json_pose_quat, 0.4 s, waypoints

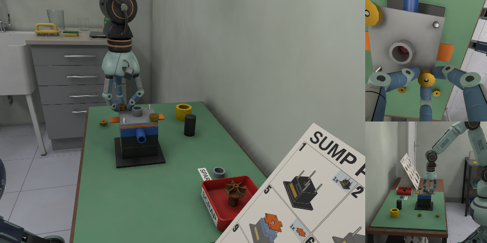R 362 77 143, 0 1 -100, -93 36 1, 22, tips 0 -19 147, 16 10 146, -17 9 147. Base. Camera 331 -611 435, 26 86 -45, 96 -26 6
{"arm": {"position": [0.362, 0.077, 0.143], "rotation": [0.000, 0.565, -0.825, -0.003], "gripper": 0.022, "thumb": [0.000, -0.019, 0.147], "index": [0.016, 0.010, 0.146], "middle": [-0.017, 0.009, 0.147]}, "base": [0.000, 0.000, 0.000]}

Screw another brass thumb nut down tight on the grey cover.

{"arm": {"position": [0.361, 0.077, 0.143], "rotation": [0.000, 0.383, -0.924, -0.003], "gripper": 0.006, "thumb": [0.000, -0.013, 0.144], "index": [0.008, 0.005, 0.142], "middle": [-0.006, 0.003, 0.142]}}
